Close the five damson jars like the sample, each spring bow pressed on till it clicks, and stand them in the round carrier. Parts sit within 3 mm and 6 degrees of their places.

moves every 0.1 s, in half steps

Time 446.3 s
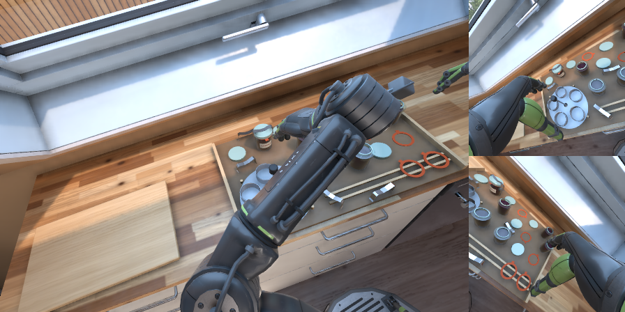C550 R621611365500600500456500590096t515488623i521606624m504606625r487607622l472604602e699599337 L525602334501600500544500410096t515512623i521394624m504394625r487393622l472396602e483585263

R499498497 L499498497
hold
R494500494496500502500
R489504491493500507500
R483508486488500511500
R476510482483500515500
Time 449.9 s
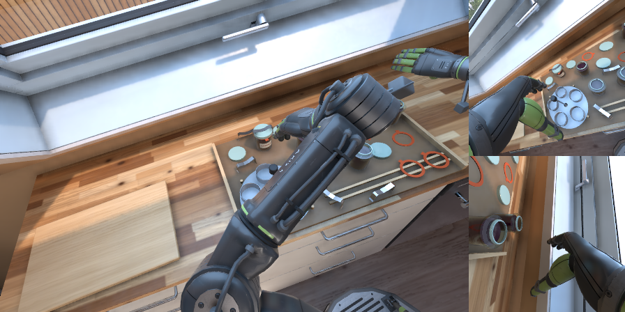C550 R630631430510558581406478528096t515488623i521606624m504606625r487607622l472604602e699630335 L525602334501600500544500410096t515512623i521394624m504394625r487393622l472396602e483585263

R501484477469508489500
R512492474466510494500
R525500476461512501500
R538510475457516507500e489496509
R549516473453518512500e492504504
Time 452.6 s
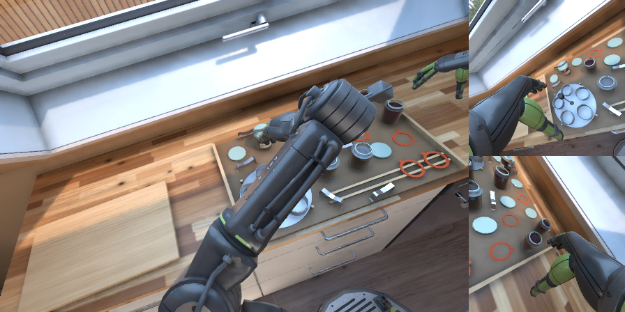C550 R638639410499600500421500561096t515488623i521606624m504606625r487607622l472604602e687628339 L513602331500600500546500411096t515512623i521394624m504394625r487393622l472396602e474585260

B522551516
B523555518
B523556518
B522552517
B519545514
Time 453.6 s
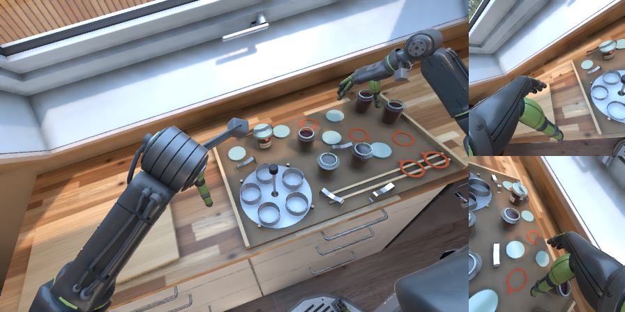C550 R582639409500600500416500555096t515488623i521606624m504606625r487607622l472604602e636628342 L465602320501600500553500415096t515512623i521394624m504394625r487393622l472396602e431585246

hold
hold
hold
hold
hold
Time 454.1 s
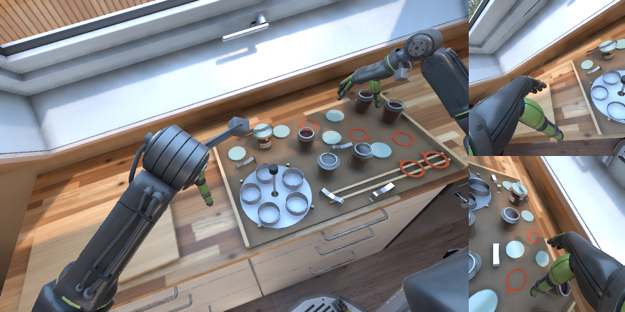C550 R582639409500600500416500555096t515488623i521606624m504606625r487607622l472604602e635628342 L464602320501600500553499415096t515512623i521394624m504394625r487393622l472396602e430585246

hold
R502498497 L502498497
Ri499500500m500495500r500499500
Ri497500500m500471496r500482501l500495503
Ri495500500m501446477r501452490l503467506
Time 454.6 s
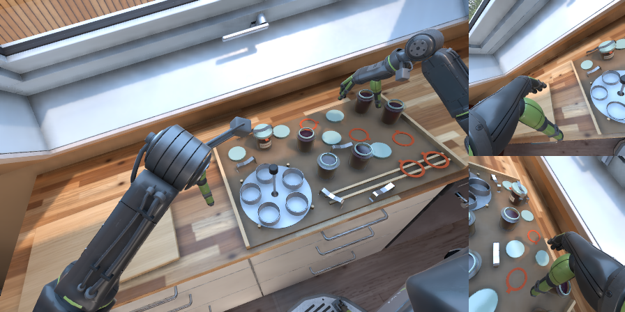C550 R582639409500600500416500555094t515488623i519606624m504589624r488597623l472602604e635628342 L464602320501600500553500415096t515512623i521394624m504394625r487393622l472396602e430585246

Ri495500500m502446460r502437461l507440489
Rm502467455r502454449l507441460
Rm501488470r502480458l502468454
Rm500499488r501497482l501493468
Rm500499496l501501491
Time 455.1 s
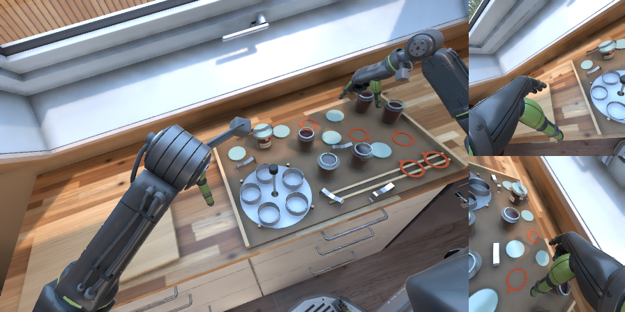C550 R582639409500600500416500555072t515488623i515605624m506544576r490540570l478539563e635628342 L464602320501600500553500415096t515512623i521394624m504394625r487393622l472396602e430585246

Rr500500495l501501496
hold
Rr500500498l500500498
Rr500500499l500500499
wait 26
R499514497t500502501i500496501 L478498483
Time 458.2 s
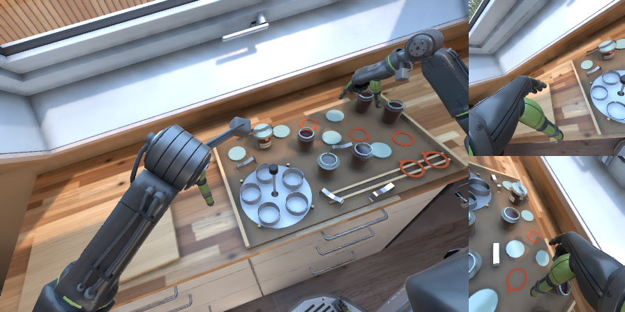C550 R582639409500600500416500555072t515488623i515605624m506543575r490540566l479539560e635628342 L464602320501600500553500415096t515512623i521394624m504394625r487393622l472396602e430585246

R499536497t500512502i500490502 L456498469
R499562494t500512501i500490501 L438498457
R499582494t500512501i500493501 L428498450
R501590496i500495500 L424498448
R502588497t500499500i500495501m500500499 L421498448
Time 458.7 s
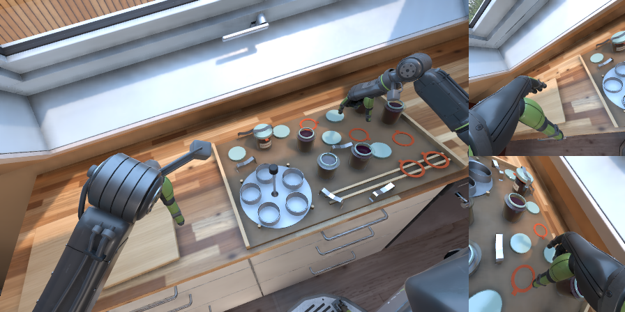C550 R582657409500600500416500555051t515503626i515594626m506543575r490540566l479539560e639634337 L448602310501600500553500415096t515512623i521394624m504394625r487393622l472396602e425590231

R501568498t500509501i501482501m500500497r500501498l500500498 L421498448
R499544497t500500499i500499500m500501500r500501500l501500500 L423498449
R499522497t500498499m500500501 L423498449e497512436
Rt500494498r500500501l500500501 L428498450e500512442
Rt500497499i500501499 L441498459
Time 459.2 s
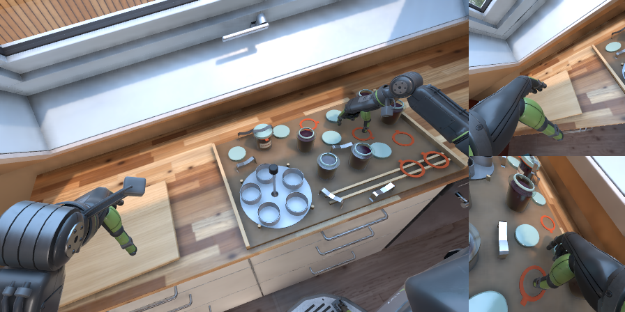C550 R582668409500600500416500555051t515501625i515590626m506543574r490540566l479539560e640638335 L427602297501600500553500415096t515512623i521394624m504394625r487393622l472396602e423595214

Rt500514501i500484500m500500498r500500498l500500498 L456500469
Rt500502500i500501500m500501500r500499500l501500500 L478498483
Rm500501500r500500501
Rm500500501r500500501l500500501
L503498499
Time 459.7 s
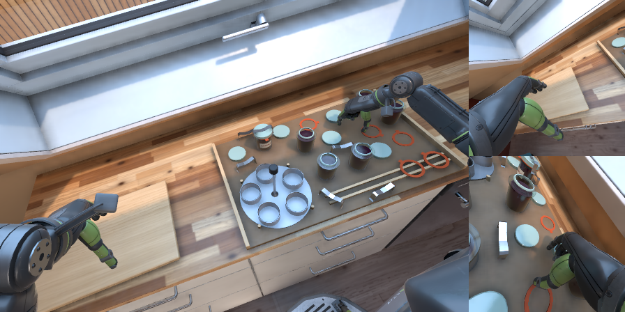C550 R582668409500600500416500555049t515503625i515590626m506544574r490540566l479539559e640638335 L421602293501600500553500415096t515512623i521394624m504394625r487393622l472396602e423597210

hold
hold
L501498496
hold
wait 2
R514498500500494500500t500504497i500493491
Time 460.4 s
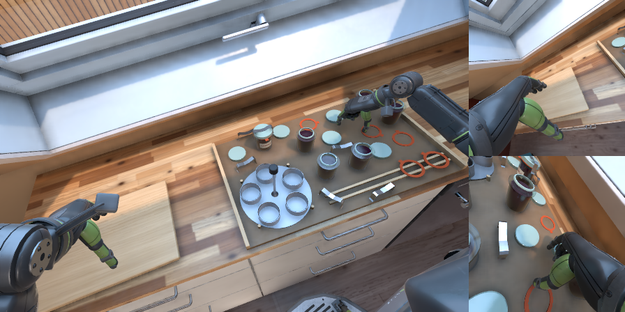C550 R582668409500600500416500554049t515503625i515591626m506544574r490540566l479539560e640638335 L421602293501600500553500415096t515512623i521394624m504394625r487393622l472396602e423597210

R527498503500488500500t500509490i500489485
R540496505500482500500t500510489i500493492
R544496505500480500500t500511497i500495503m500500499r500500499l500500499
R538498504500484500500t500499497i500500497m501500500r499500500l501500500
R525498502502488501500t500502496i500498498m501500500r499500500
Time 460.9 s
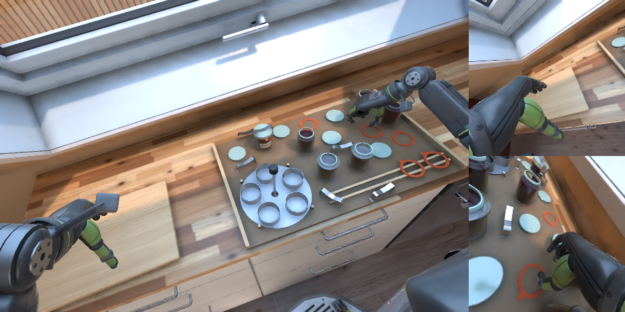C550 R592668411500600500409500541032t516514616i515579616m506544574r490540566l479539559e640636335 L421602293501600500553500415096t515512623i521394624m504394625r487393622l472396602e423597210

R514498500t500510495i501489495m500500498r500500498l500500499
R504496498501498498500t502522494i503480495m500500497r500500497l500500497
Rt500499499i500502500m499500500r501500500l500500501
Rt500501500i500500499m500500499r500501500l501500500
Rt499485499i498515499m500500502r500500502l500500502
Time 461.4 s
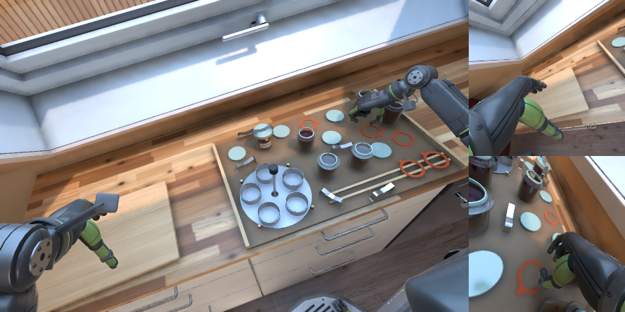C550 R593668411500600500408500539021t516522612i516573613m506544572r490540565l479539559e640636335 L421602293501600500553500415096t515512623i521394624m504394625r487393622l472396602e423597210

R501502498t500496495i500504494
R502514497t501503495i501497496m500500502
R501528496t501508496i501491497
R501528496t501511498i501488499
R501524496498500499500t500502499i500497499
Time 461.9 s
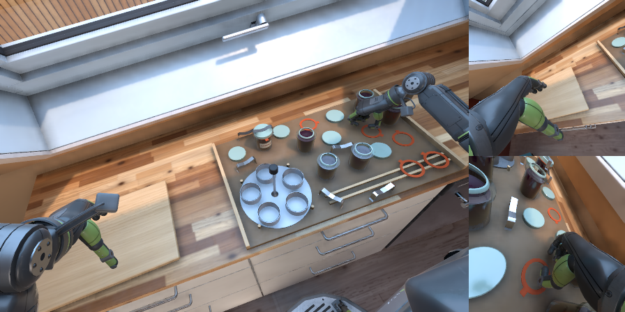C550 R594674411500600500408500539014t517526606i517567608m506544574r490540566l478539559e641638334 L421602293501600500553500415096t515512623i521394624m504394625r487393622l472396602e423597210

R501518496t501506498i501494497m500500498r500501498l501500498
R499518497t501502500i501497500m499500500r500500501l501500500
R501516498t500500501i500496501m500500501r500500501
R501514498t500501501m500500501l500500501
R502512497t500502500i500497500
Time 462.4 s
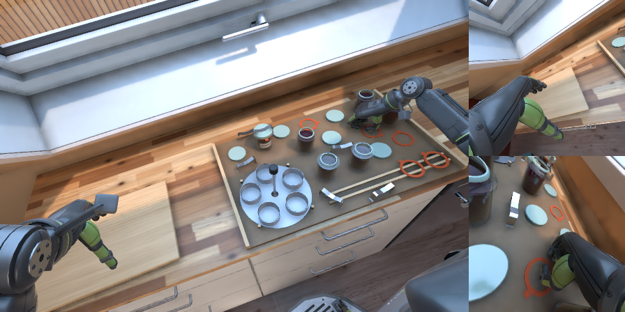C550 R593677411500600500408500539009t517529606i518563607m506543574r490540566l479539559e640639334 L421602293501600500553500415096t515512623i521394624m504394625r487393622l472396602e423597210

Rt501510496i502490496m500500497r500500497l500500498
Rt502517492i503484492
Rt502514494i503486494m500500497r500500497l501500497
Rt501506499i501494500m500500497r500500497l501501497 L504496498
R502502497t500501501i500498502m500500497r500500497
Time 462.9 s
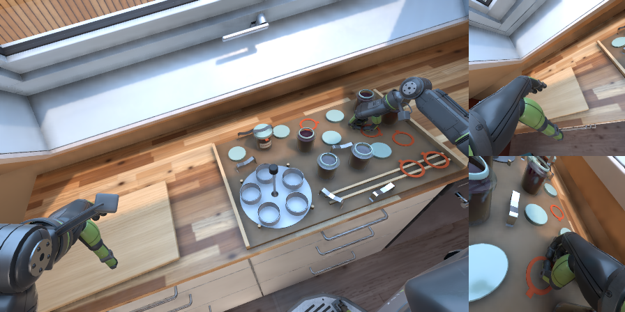C550 R593677411500600500408500540000t518537604i520556604m506544570r490540562l479540556e640640334 L421602293501600500553500415096t515512623i521394624m504394625r487393622l472396602e423597210

R502500497t499496502i498503503m500500497r500500497l500500498
R502502497t499493502i498505503m500500497r500500497l500500498
Rt500495502i499507503m500500499r500501499l500500499
Rm500500502r500501502l500500502
Rt500498501m500500504r500501504l500499503
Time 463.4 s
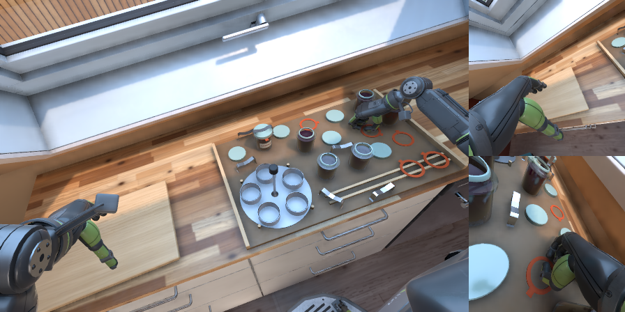C550 R593677410500600500408500539003t518533605i519559606m506543568r490541561l479540555e640639334 L421602293501600500553500415096t515512623i521394624m504394625r487393622l472396602e423597210

Rt500502500i500499501m500500504l500499503
Rt500503500i500497501m500500501r500500501l500500501
R501502498m500500498r500500498l500501499
R502496497i500497500l501501498
R502484497500500500500m500500497r500500497l501501498
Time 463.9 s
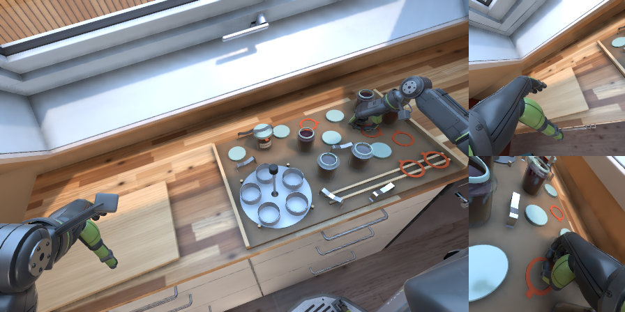C550 R593677410500600499408501539000t518536605i519556606m506543569r490541561l479540556e640639334 L421602293501600500553500415096t515512623i521394624m504394625r487393622l472396602e423597210

R504464498501504503500t500501500m500501498r499501498l500501498
R503440499502508504500t500502500i500499500m500501498
R499418504504514505500t499503501i500497502m500500507r500499506l500498505
R500402512503518507500t499503501
R501400527504522508500t499503501i500497501
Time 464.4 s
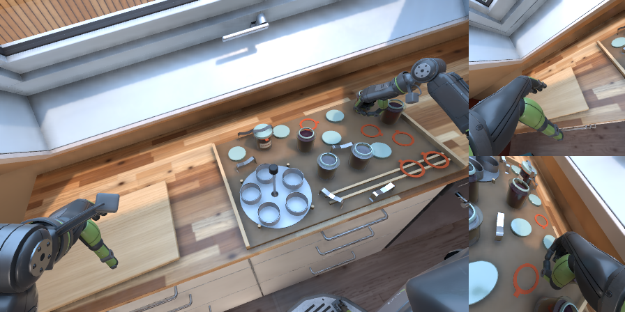C550 R594657413496600502413495550000t517539606i519553608m507543573r490540565l479539559e642634335 L421602293501600500553500415096t515512623i521394624m504394625r487393622l472396602e423597210

R501410542506528509500t500504500
R501438542506526509500t500500499
R502470523504514505500t501503498i501496498m500500498r500500498l500501499
Rt501502498m500500497r500500497l501501498
R501498498500500500500i501496498m500500497l501500497
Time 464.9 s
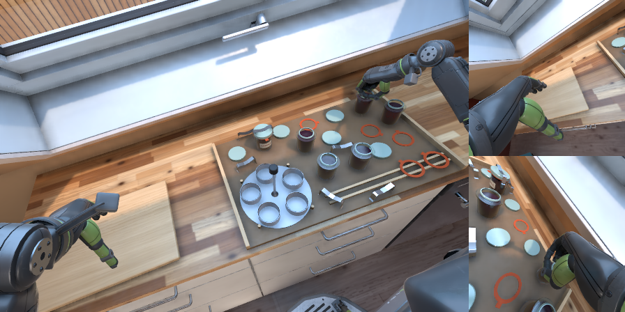C550 R594647420492599506422490561000t517540606i519551608m507543572r490540564l479539558e639630339 L421602293501600500553500415096t515512623i521394624m504394625r487393622l472396602e423597210

Ri500498498m500500497r500500497l501500497
R499498497t500502499m500500497r500501498
R501494496i500498499
R500482488498496499500t500499500i500502500m499500500r500500501l500500501
R499472480498492499500t500494502i499508500m500500502r500500502l500500502
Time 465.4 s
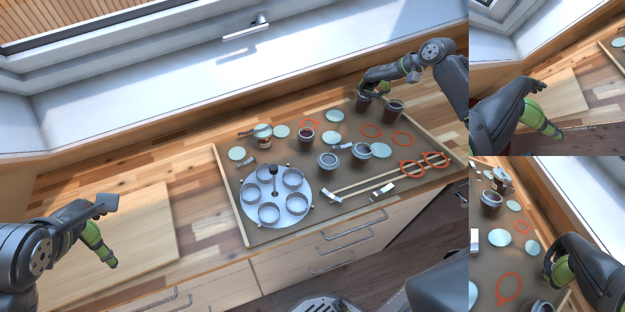C550 R594645419492600505420491560000t517539606i519552608m506544569r491540562l479539556e639630339 L421602293501600500553500415096t515512623i521394624m504394625r487393622l472396602e423597210

R498478477499490497500t500491502i498511500m500500502r500500504
R499494480498490496500m500500502r500500502l500500502
R499514480498488496500t500495500i499505500m500500502r499500502l500500502
R499536480498486496500t500498499i500502500m500500502
R499562480496484495500m500500502
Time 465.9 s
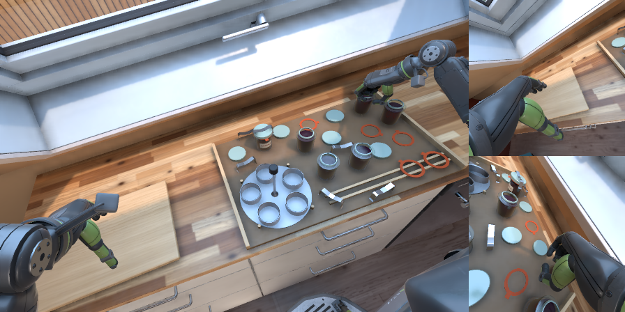C550 R593649414495600503414495550007t517531607i518563608m506543573r490540566l479539559e640630338 L421602293501600500553500415096t515512623i521394624m504394625r487393622l472396602e423597210

R499580483497484493500m500500502r500500501
R498588484499484494500
R500582486498486496500
R500562488498490496500
R500540493499494497500
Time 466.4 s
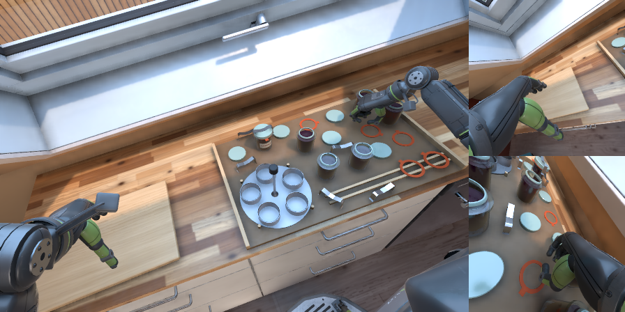C550 R593669411499600500408499540007t517531607i518563608m506543574r490540566l479539559e640637335 L421602293501600500553500415096t515512623i521394624m504394625r487393622l472396602e423597210

R501518496
hold
hold
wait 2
R498498499
R500508500
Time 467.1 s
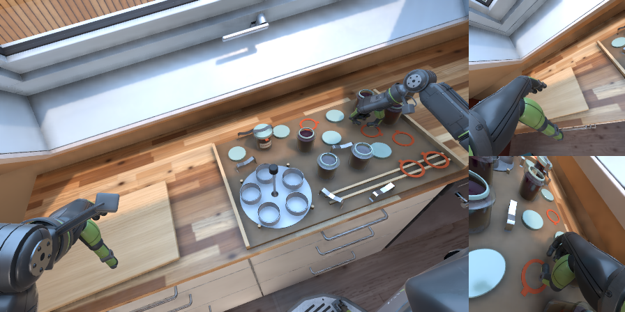C550 R593671411500600500408500539007t517531607i518563608m506543574r490540566l479539559e640638335 L421602293501600500553500415096t515512623i521394624m504394625r487393622l472396602e423597210

R500520500
R501522498
R501518498
R501514498
R499512497
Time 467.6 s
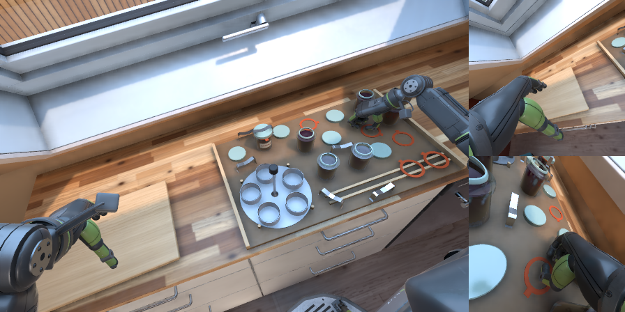C550 R593676411500600500408500539007t517531607i518563608m506543574r490540566l479539559e640640334 L421602293501600500553500415096t515512623i521394624m504394625r487393622l472396602e423597210

R499506497
R499504497
hold
R499504497498498499500
hold
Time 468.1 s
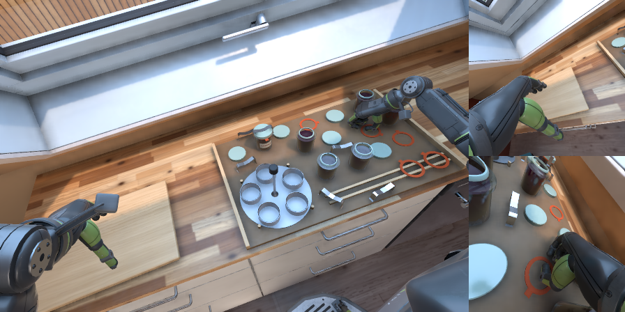C550 R593677411500600500408500539007t517531606i518563607m506543574r490540566l479539559e639640334 L421602293501600500553500415096t515512623i521394624m504394625r487393622l472396602e423597210

hold
R499502497i499500501
R499500497
hold
R501500498t501500500
hold
Ri499501501
Rt500505500i500496501
hold
Ri501495500
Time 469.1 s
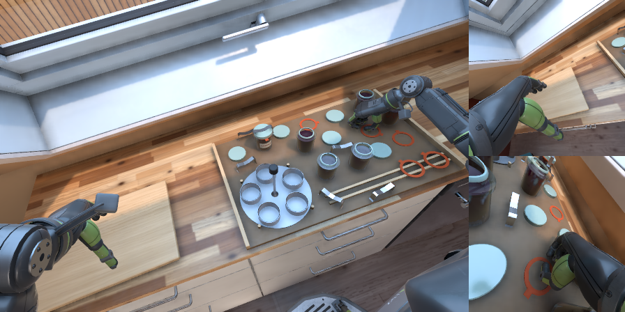C550 R593677411499600500408500539003t518534607i518561608m506543574r490540566l479539559e639640335 L421602293501600500553500415096t515512623i521394624m504394625r487393622l472396602e423597210

Rt500502500i501494500
hold
Rt500501500i501495500
Rt500497500i501495500
Ri501495500
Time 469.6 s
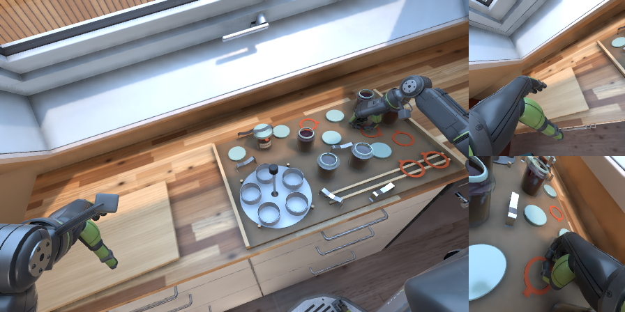C550 R593677411499600500408500539000t518536607i519555608m506543574r490540566l479539559e639640335 L421602293501600500553500415096t515512623i521394624m504394625r487393622l472396602e423597210

Rt500501499i500498499m500500499r500500499
Rt500504498i500498498m500500497r500500497l500500497
Ri500498498
Rt500503499m500500497r500500497
R502498497m500500497r500500497l501501498
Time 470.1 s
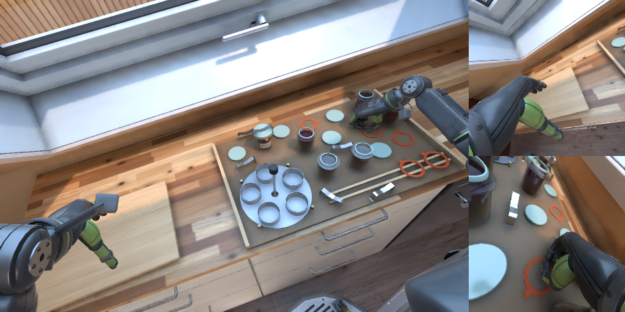C550 R593677411500600500408500539000t518536606i519553607m507544571r490540563l478539557e639640335 L421602293501600500553500415096t515512623i521394624m504394625r487393622l472396602e423597210

R501490498m500500497l501501498
R501480498m500500497r500501497l501501498
R501460498502504501500
R501440498502510504500
R501416506503516507500
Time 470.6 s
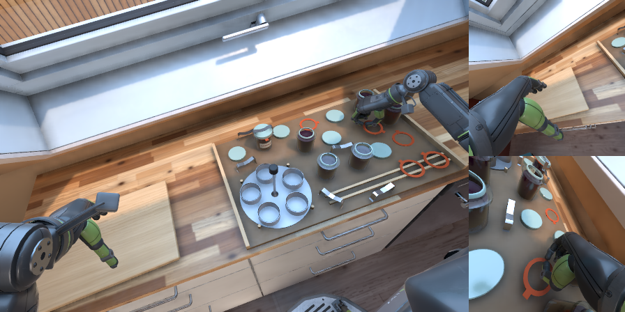C550 R594670411499600500409499542000t518536606i519553607m507544567r490541560l479540554e641637335 L421602293501600500553500415096t515512623i521394624m504394625r487393622l472396602e423597210

R500398514504522508500
R500400529506526509500
R503412543506530509500
R504434553507534512500
R502452559508536510500
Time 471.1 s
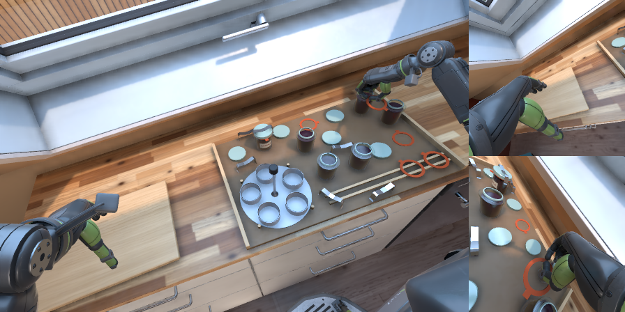C550 R594646421491599507423489563000t517535606i519553607m507544567r490541560l479540554e638631339 L421602293501600500553500415096t515512623i521394624m504394625r487393622l472396602e423597210

R503472562509536508500
R503482564511534509500
R501492553508526505500
R501496539508518503500
R500498519
